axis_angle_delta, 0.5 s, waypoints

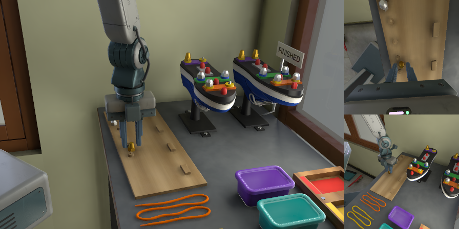R 457 -61 794, 1 -1 -100, 75 -66 1, 23. Base. Camera -107 -527 1229, 76 47 -44, 54 -84 3

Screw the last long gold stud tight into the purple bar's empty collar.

position: 0.1 0.0 -1.2; rotation: -0.34 -0.71 -0.62 0.3
base: 0.0 0.0 0.0
